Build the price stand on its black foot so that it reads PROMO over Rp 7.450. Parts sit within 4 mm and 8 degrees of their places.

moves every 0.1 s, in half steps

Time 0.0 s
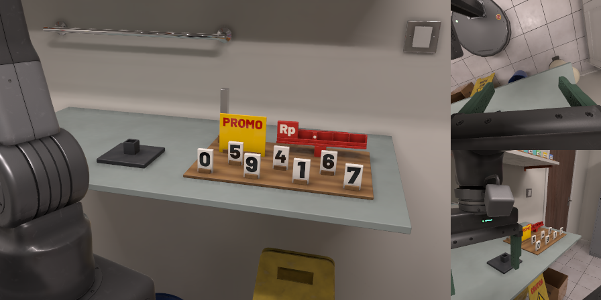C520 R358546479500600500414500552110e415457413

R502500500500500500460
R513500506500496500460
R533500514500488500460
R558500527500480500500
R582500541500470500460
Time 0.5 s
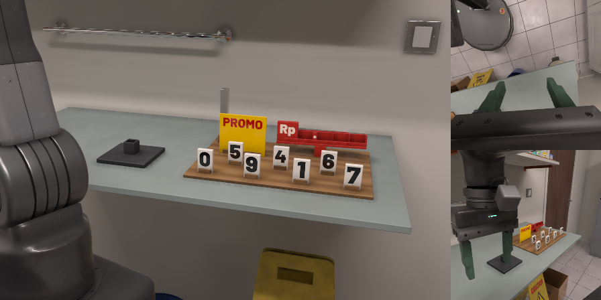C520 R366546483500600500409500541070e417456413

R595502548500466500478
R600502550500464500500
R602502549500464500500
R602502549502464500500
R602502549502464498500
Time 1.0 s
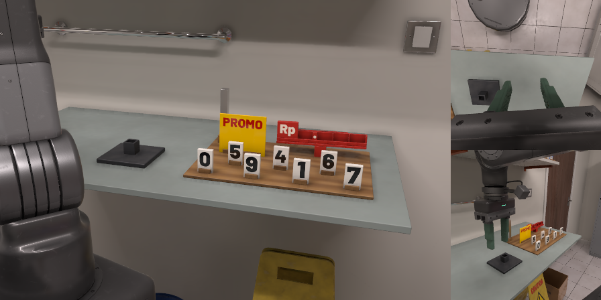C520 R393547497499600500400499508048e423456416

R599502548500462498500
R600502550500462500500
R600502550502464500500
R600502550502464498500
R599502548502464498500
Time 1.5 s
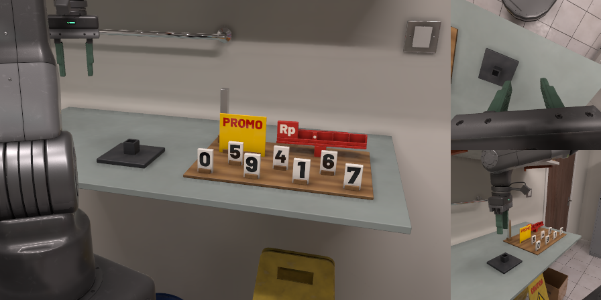C520 R420548511500600500404500474048e427457423

R600502550500464498500
R600502550500464498500
R600502550502464500500
R599502548502462500500
R597502546500462498500
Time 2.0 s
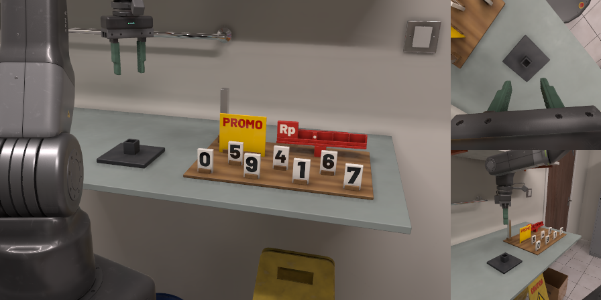C520 R447549525500600500418500442048e433461436

R597502548500464498500
R597502548502464500500
R599502546502464500500
R597502548502464500500
R597504548500464498500
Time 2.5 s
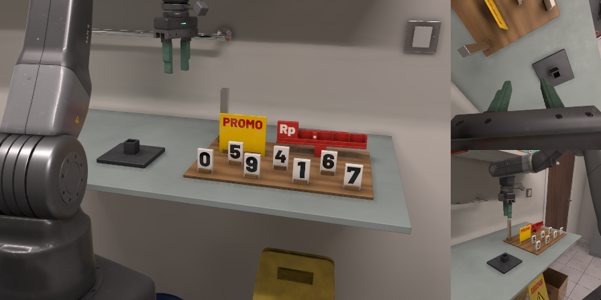C520 R474550539499600500443500418048e443468452

R597508548500464498500
R597510546502464500500
R592518543502464500500
R588528542502466500500
R565536532502476500500
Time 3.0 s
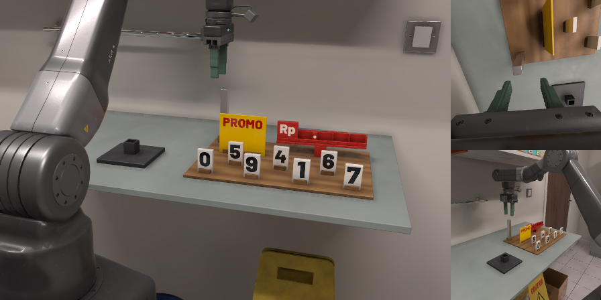C520 R497554550500600500470500405048e456482468

R534538516500488498500
R509526502
R502512498502498500500
hold
R500498498
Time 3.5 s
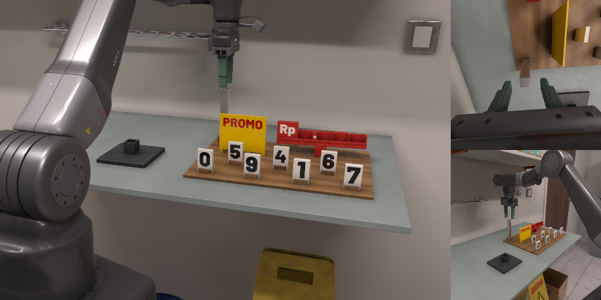C520 R502561553500600500476500403048e459486472

hold
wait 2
R499496496
hold
hold
R499500496
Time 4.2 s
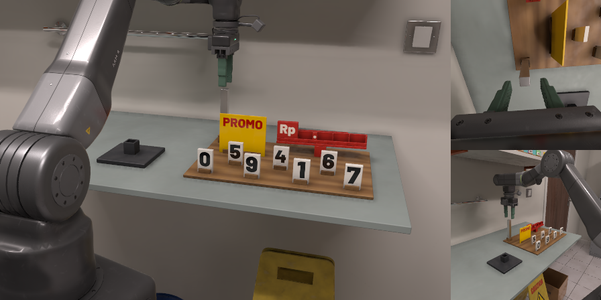C520 R501560553500600500476500403048e458486471

R500514498
R498530498
R498546500
R498554500500502500500
R498550498
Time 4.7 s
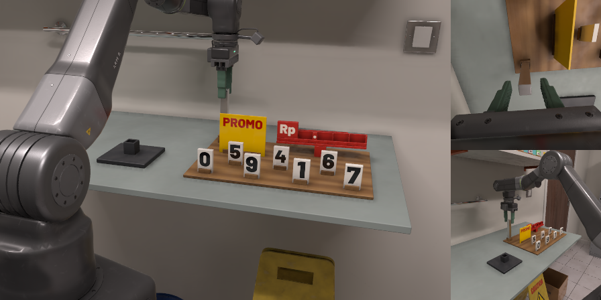C520 R501570553500600500475500403048e459488473

R498538498
R500518498
hold
R500498498
R500498498500500500460
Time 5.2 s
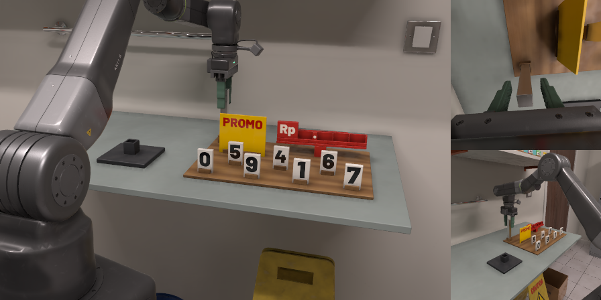C520 R501575553500600500475500403048e459489474

R500498498500500500460
R500498498500500500460
R499498496500500500464
hold
hold
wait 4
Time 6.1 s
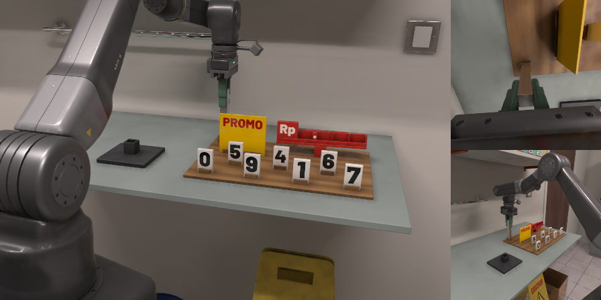C520 R501575553500600500475500403019e459489474

R500490498
R500480498
R500466498
R497458496
R479462488
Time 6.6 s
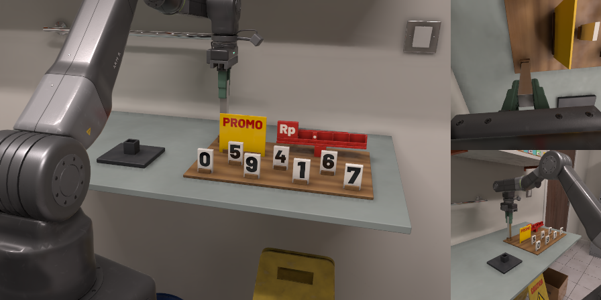C520 R500568553500600500475500403019e459488473

R455470478
R427478463
R411482454
R403486452
R401488452
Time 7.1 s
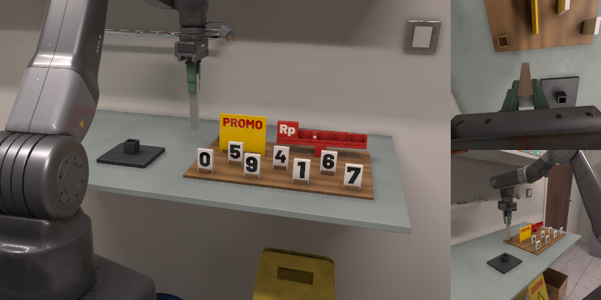C520 R478563542500600500475500403019e448476462

R400490450
R402490450
R402490450
R403492452
R414496456500502500500
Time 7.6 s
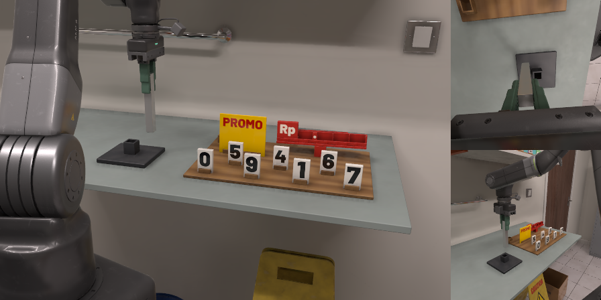C520 R452561530500600500475500403019e436466448

R429498463
R455506476
R479512488
R495510495
hold
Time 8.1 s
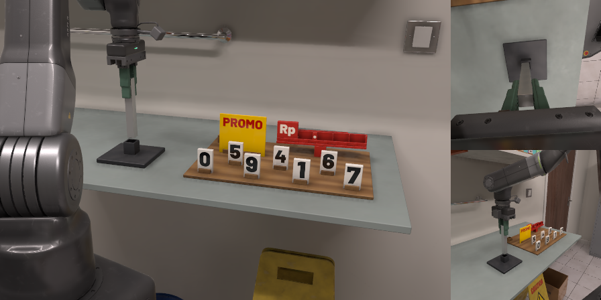C520 R443563526500600500474500403019e432464443

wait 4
R502500498
hold
R502498498
hold
hold
R497504496
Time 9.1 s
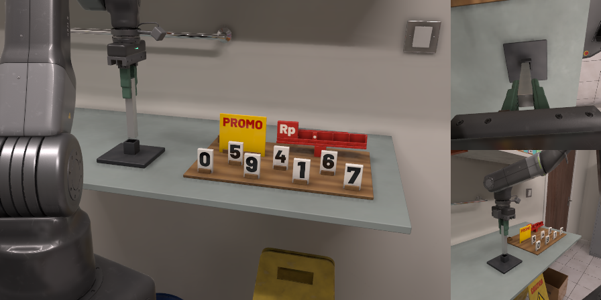C520 R443564526500600500474500403019e432464443

R495510495
R497516496
R499520496
R500524498
R502530498500500500500
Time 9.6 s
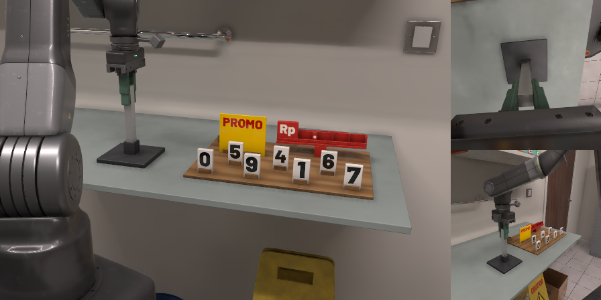C520 R442569525500600500474500403019e432465445

R502530498
R502526498
R501514496
hold
hold
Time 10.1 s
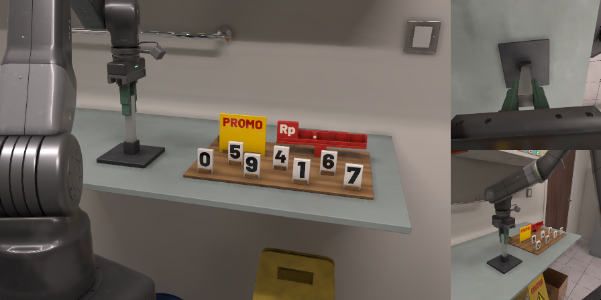C520 R442574525500600500474500403019e432466448

hold
R502498498500500500519
hold
hold
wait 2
R500500498
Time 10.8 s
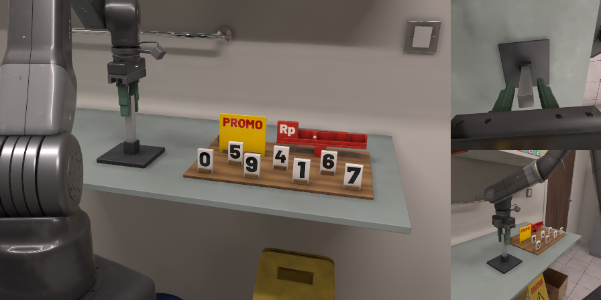C520 R443574525500600500474500403038e432466448

hold
hold
hold
hold
hold
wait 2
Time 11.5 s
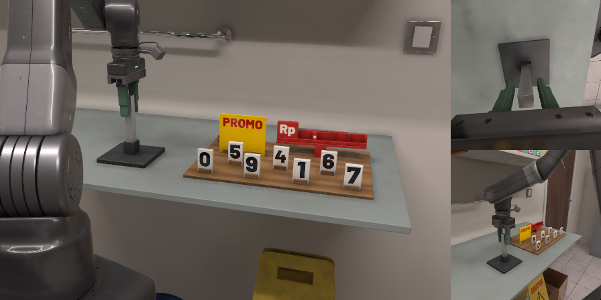C520 R442574525500600500474500403038e431466448

hold
hold
hold
R500480498
R500462498
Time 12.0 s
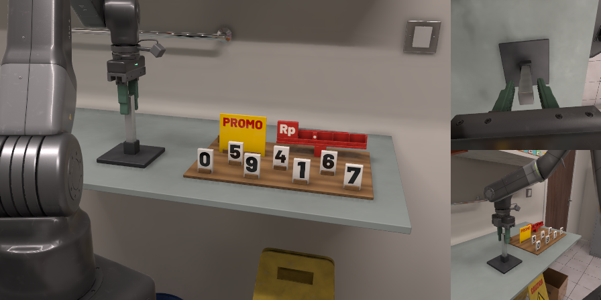C520 R442572526500600500474500403038e432466447

R502442498
R505434497
R522450498
R542478498500500500522
R571496500
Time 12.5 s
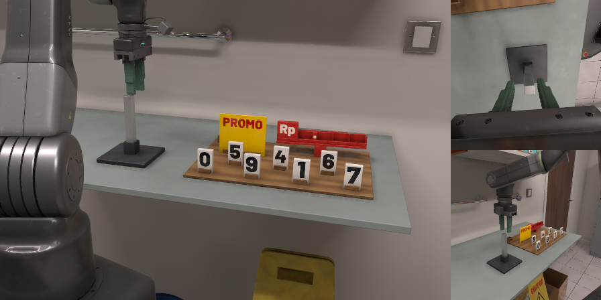C520 R449560526500600500474500403038e434463442

R594502502
R604506502
R606508501500498498500
R606508501
R604510502
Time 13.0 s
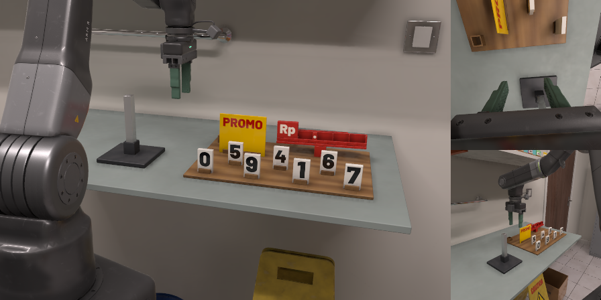C520 R477563527500600500475500403060e444466448

R604510500
R604510500
R604510502500500498500
R602510502
R602510502
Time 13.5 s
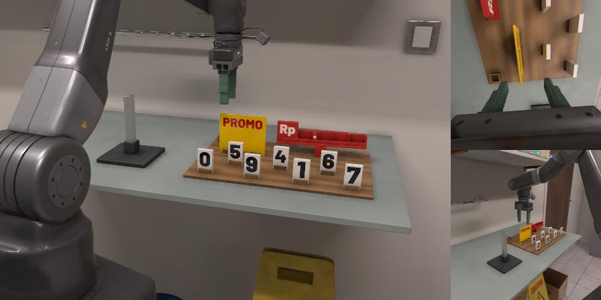C520 R506566528500600499475499403060e457473455

R604512502502500498500
R604514502
R602514502
R602514502500500498500
R602516500
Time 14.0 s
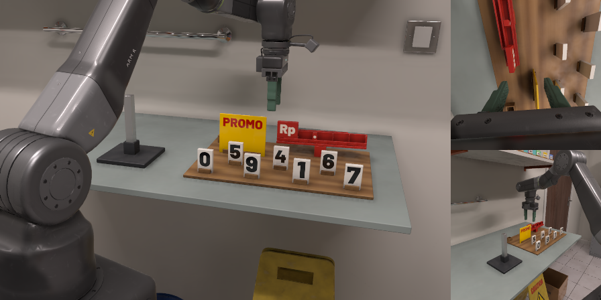C520 R535570529501600499475500403060e473484462

R602520500
R600524502
R594530502
R582536502500500498500
R553538500
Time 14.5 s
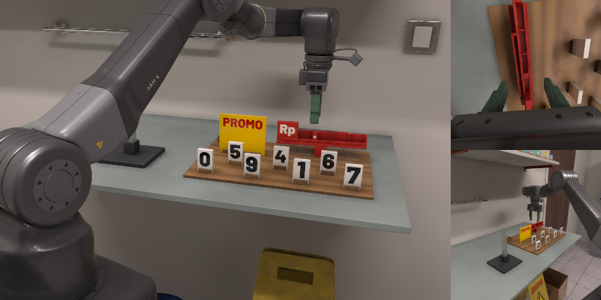C520 R558577529502600499475499403060e490501469

R522534500
R504518499502500498500
hold
R498498498
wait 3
R496498499
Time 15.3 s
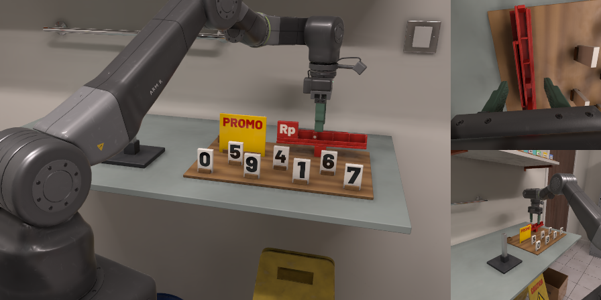C520 R562582530503600499475500403060e492505470

R494498499
hold
hold
hold
R500512498
R500528498
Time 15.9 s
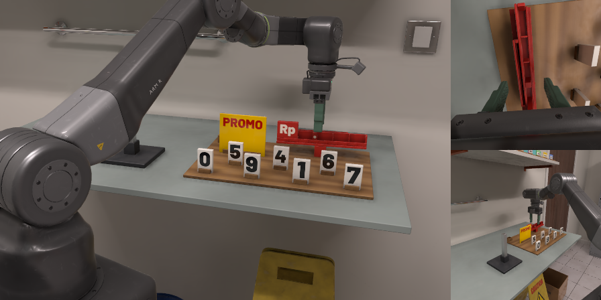C520 R561583530503600499475500403060e492505470

R500542498
R500546498
R500544498500498500500
R500534498
R500516498
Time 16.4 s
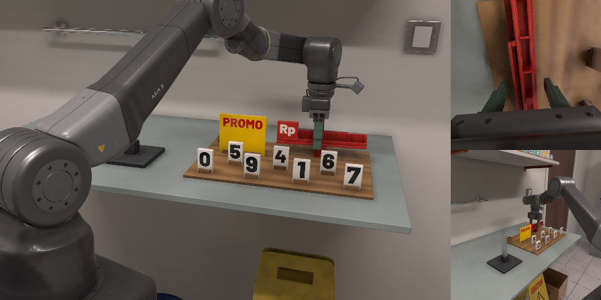C520 R562594530502600499476500403060e493508472

R498504498
hold
R498498498500500500460
R498498498500500500460
R498498498500500498460
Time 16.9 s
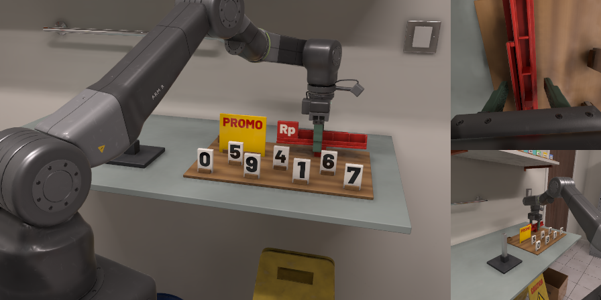C520 R562596529503600499476500403057e493509472

hold
R498498498500500500460
R500498498500500500490
R500498498500500500490
R498498498500500500490
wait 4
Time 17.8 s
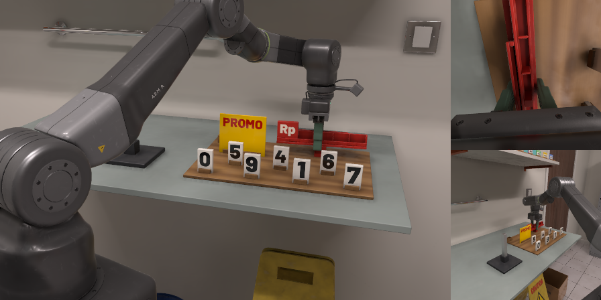C520 R562596529503600499476500403034e493508472

R500490498
R500478498
R498464498
R496454499
R490436500
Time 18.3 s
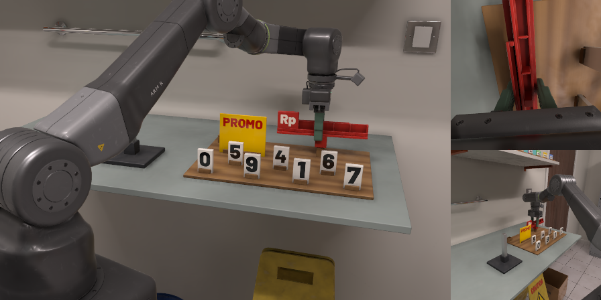C520 R561587529503600499476500403034e492506471

R477420498
R455416497
R434422497
R418434498
R407446496500502502500
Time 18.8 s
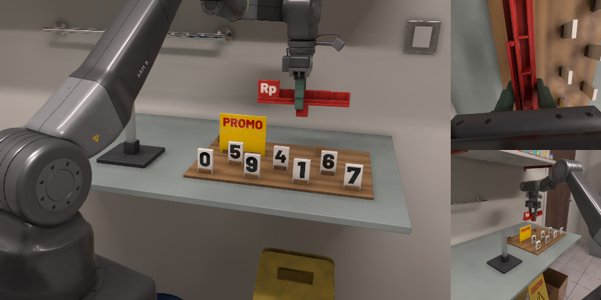C520 R546568529503600499476500403034e482491465

R401458495
R399464496
R399472496
R397476496
R395480496500500502500
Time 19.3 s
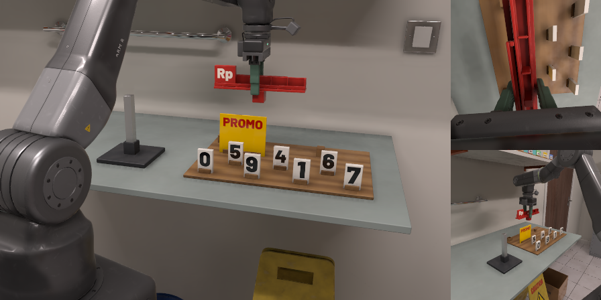C520 R518560528503600499475500403034e465477457

R395482496
R397484496
R397486496
R395488494498500502500
R395488494
